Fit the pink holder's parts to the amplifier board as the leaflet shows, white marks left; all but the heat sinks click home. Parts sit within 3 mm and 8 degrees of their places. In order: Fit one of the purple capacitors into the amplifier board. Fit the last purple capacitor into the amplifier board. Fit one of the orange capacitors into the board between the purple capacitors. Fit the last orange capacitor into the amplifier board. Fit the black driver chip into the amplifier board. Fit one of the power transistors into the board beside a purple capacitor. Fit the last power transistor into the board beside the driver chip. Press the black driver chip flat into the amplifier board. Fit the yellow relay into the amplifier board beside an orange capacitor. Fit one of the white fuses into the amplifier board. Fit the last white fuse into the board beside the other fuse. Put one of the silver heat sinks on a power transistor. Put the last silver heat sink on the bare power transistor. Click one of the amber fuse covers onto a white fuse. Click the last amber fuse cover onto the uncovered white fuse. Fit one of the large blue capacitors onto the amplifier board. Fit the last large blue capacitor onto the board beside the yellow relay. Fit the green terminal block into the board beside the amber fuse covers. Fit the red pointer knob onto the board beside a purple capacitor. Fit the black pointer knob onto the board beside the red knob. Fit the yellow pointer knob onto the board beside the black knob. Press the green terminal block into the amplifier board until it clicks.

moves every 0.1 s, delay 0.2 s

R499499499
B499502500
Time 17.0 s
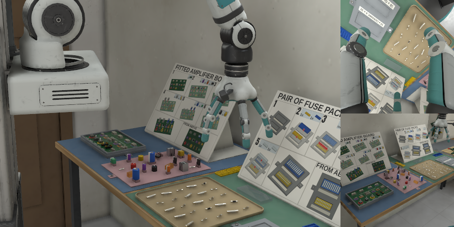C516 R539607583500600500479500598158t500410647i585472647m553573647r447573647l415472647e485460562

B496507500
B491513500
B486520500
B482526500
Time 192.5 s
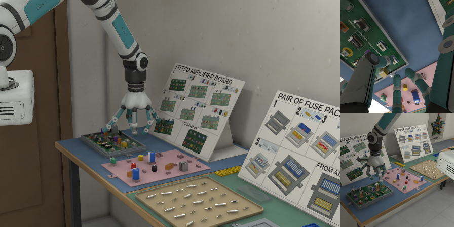C516 R472647711500600501553501415035t500474647i613464629m515520646r485520646l390465632e429510655

R539502443500499500500
R539502443
R539501444
R537501446499499499500
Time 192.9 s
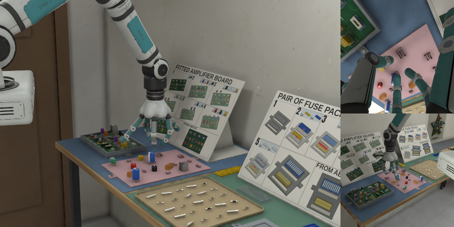C516 R489649686499600501553501415035t500474647i613464629m515520646r485520646l390465632e439508643

R531501454
R524500465
R514499479
R506499491
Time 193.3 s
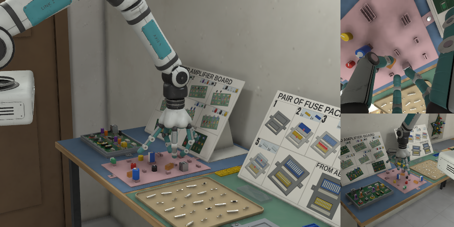C516 R504650663500600501554501416035t500474647i613464629m515520646r485520646l390465632e447508631

hold
R499499499
hold
hold
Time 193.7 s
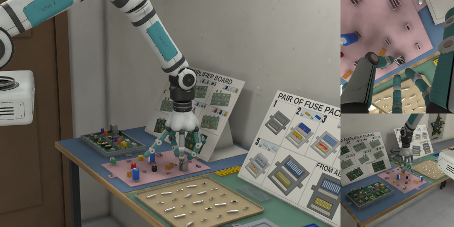C516 R508650658500600500554500416035t500474647i613464629m515520646r485520646l390465632e449509629

R502503500
R505508500500501500500
R504513499
R502514499
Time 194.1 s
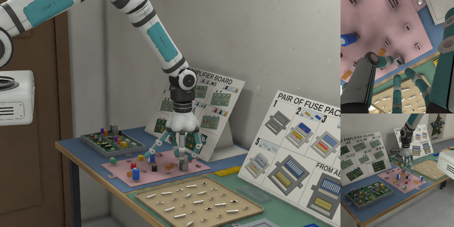C516 R509651658500600500554500416035t500474647i613464629m515520646r485520646l390465632e450510629

R500511499
R500507499
hold
R499500499
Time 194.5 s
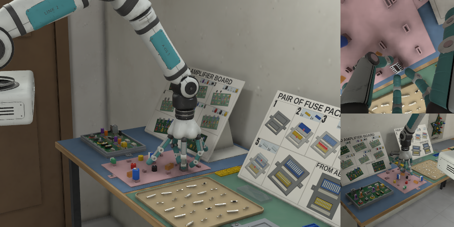C516 R510657658500600500554500416035t500474647i613464629m515520646r485520646l390465632e452514630

Rt500502500m499499500r501499500
Rt500505500m497497500r503497500
Rt500505500
R500500499t500505500m497496500r503496500
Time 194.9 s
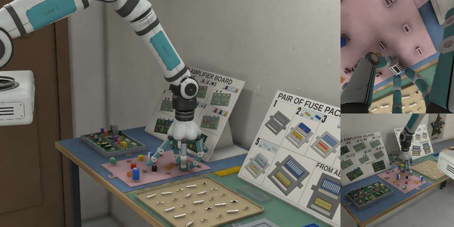C516 R510657658500600500554500416034t500475647i613464629m515520646r485520646l390465632e452515630

Rt500505500m497496500r502496500
R499499499t500505500m497496500r502496500
Rt500502499m500499500r500499500
Rt500506496i498500502m498496497r502497497l498499498
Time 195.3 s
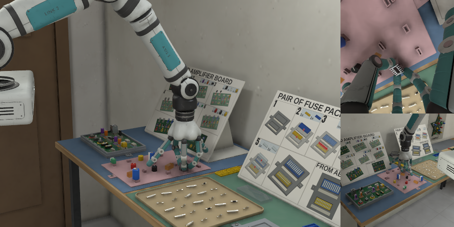C516 R510657658500600500554500416024t500480647i613464629m512517647r488516647l390465632e453515630

Rt500510494i495502505m496493495r505494495l501500501
Rt500511494i494502505m494491495r506492495l504501503
Ri494502505l506502505
Ri494502505m495492496r503492497l506502505
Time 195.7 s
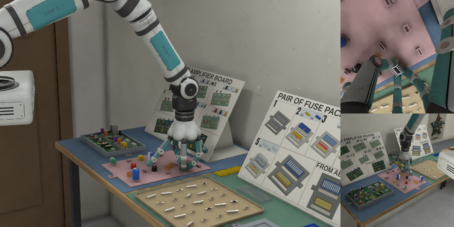C516 R510657658500600500554500416022t500482646i610464632m511516646r490516646l392465633e452515630

Ri494502505m497493496l506502505
Ri494502505m498493496l504501503
hold
hold
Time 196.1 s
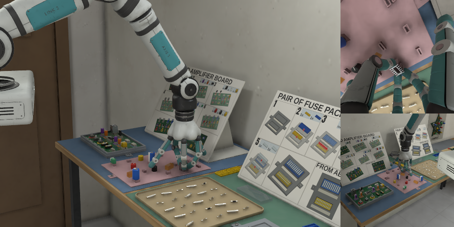C516 R510657658500600500554500416021t500482646i603467638m509516646r490516646l398467639e452515630

R499496500
R497491502500497500500m499492497r502491496
R492482509500488500500
R485474518500478500500
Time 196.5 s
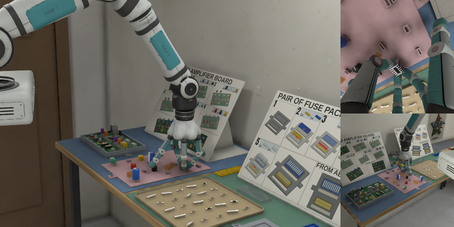C516 R510657658500600500554500416021t500482646i600468640m509516645r490516646l400467640e452515630

R476475530500465500500
R470481538500455500500
R467489543500450501500
R466495544500449501500
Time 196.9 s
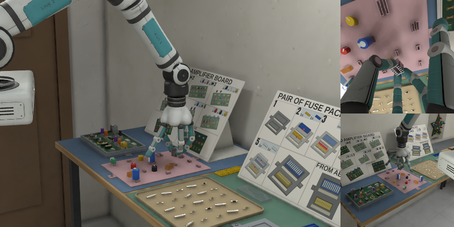C516 R502647669500600500583500445021t500481646i600468640m510515646r490516646l400467640e446508633

R466499544501449500500
R466499543501448500500
R465499543500448501500t500511494m500492497r501491496l501500500
R465499544500449501500
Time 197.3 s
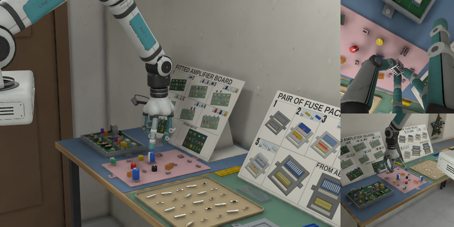C516 R488646689500600500598500518021t500481646i600468640m510515646r490516646l400467640e438506643

R466499544501449500500
R466498544501448500500r501491496l504501502
R465499543501448500500l506502503
R465499544501448500500
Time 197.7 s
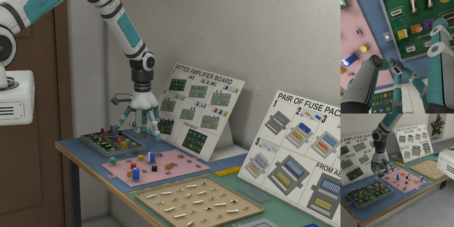C516 R474646708500600500557500582021t500481646i600468640m511515646r490515646l401468640e430508653

R466498543500449500500l505502503
R468499541500452501500l505502502
R474500533501461501500
R481502523501472500500
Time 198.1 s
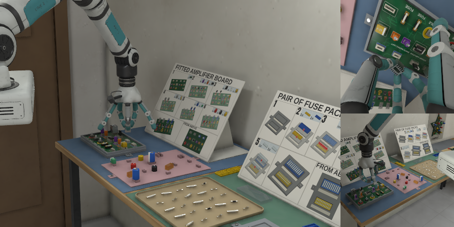C516 R459645728500600500483500599021t500481647i600468640m511515646r490515646l408470644e422513662

R490502512501484500500
R496501504501494500500
R499500499500499500500r500490496
R499499499500500500500
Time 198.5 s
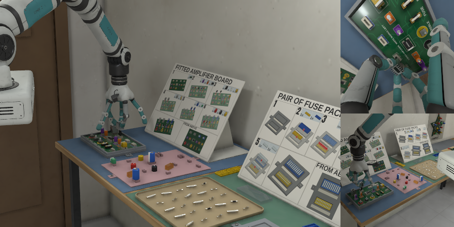C516 R453647737500600500449500586021t500481647i600468640m511515646r490515646l411471645e418518667

hold
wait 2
R499500498500501500500
R499501498t500508496m502496499r499494498
R499502499500501500500
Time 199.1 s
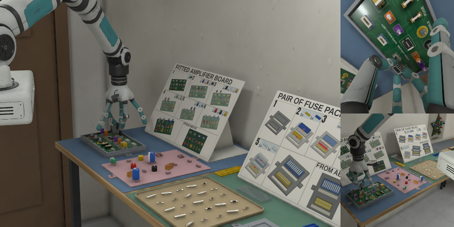C516 R453647737500600500449500586021t500481647i600468640m510515646r489515646l411471645e417518667

R499503499t500509496
R499504499m500495498r501494497
R500505499t500505498m495493497r505500499
R500505499m493492495
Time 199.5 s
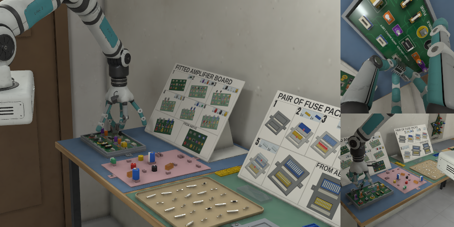C516 R453648737499600500450500587020t500484645i600468640m514516647r487511645l411471645e418519668

R499506499t500505498m492490494r504500499
R499505499t500506497r502498498
R499506498t500507496m493490495r502497498
R499499499m493491495
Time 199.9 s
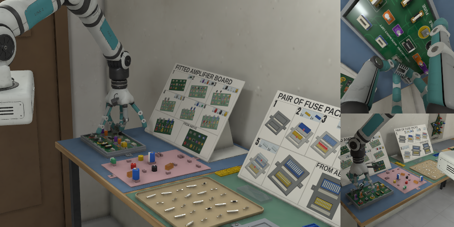C516 R453651737499600500450500587018t500484646i600468640m513516647r491511644l411471645e418521668

R499497499
hold
hold
hold
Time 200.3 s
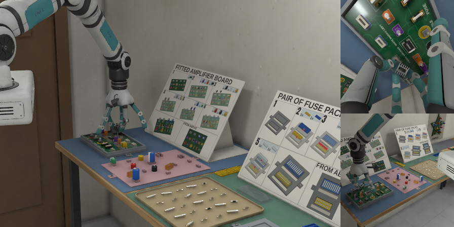C516 R453651737499600500450500587017t500484645i600468640m512516646r491509643l411471645e418521668

hold
R499497499t501506497m494491495r501500500
R499494499t501504498m495493496r500501501
R499492499t501504498
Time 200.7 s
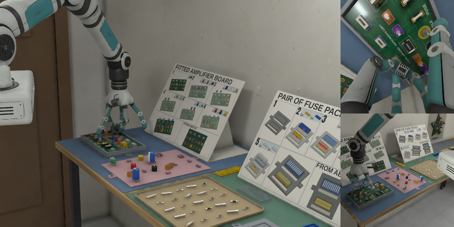C516 R453651737499600500450500587017t500484645i600468640m512516646r491509643l411471645e418521668

R499491498t501504498
R500491499t501505498r500499500
R500493499
R500496499t501506497m495492496r501499499
